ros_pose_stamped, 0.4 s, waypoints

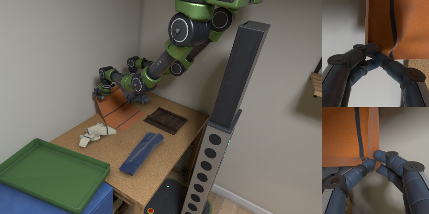R 724 -183 183, 71 9 -70, 69 9 72, 0, tips 0 -7 146, 12 6 148, -12 7 147. L 724 52 183, 70 -15 -69, -68 14 -72, 0, tips 0 4 145, 12 -5 148, -12 0 144. Base. Camera -218 998 939, 37 -77 -52, -86 -50 13
right_pose: {position: {x: 0.7238, y: -0.1828, z: 0.1827}, orientation: {x: 0.606, y: 0.693, z: 0.293, w: 0.257}}
right_gripper: {position: 0.0000}
right_thumb: {thumb_x: 0.0000, thumb_y: -0.0072, thumb_z: 0.1462}
right_index: {index_x: 0.0115, index_y: 0.0058, index_z: 0.1478}
right_middle: {middle_x: -0.0115, middle_y: 0.0069, middle_z: 0.1470}
left_pose: {position: {x: 0.7244, y: 0.0518, z: 0.1828}, orientation: {x: -0.580, y: 0.715, z: -0.305, w: 0.246}}
left_gripper: {position: 0.0000}
left_thumb: {thumb_x: 0.0000, thumb_y: 0.0037, thumb_z: 0.1446}
left_index: {index_x: 0.0115, index_y: -0.0048, index_z: 0.1480}
left_middle: {middle_x: -0.0115, middle_y: 0.0004, middle_z: 0.1445}
base: {forward: 0.0000, left: 0.0000, turn_left: 0.000}

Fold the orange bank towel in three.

right_pose: {position: {x: 0.7233, y: -0.1826, z: 0.1349}, orientation: {x: 0.606, y: 0.693, z: 0.293, w: 0.257}}
right_thumb: {thumb_x: 0.0000, thumb_y: 0.0187, thumb_z: 0.1310}
right_index: {index_x: 0.0115, index_y: -0.0157, index_z: 0.1364}
right_middle: {middle_x: -0.0115, middle_y: -0.0131, middle_z: 0.1367}
left_pose: {position: {x: 0.7240, y: 0.0518, z: 0.1351}, orientation: {x: -0.580, y: 0.715, z: -0.304, w: 0.245}}
left_thumb: {thumb_x: 0.0000, thumb_y: -0.0184, thumb_z: 0.1317}
left_index: {index_x: 0.0115, index_y: 0.0175, index_z: 0.1364}
left_middle: {middle_x: -0.0115, middle_y: 0.0123, middle_z: 0.1381}
base: {forward: 0.0000, left: -0.0001, turn_left: 0.000}
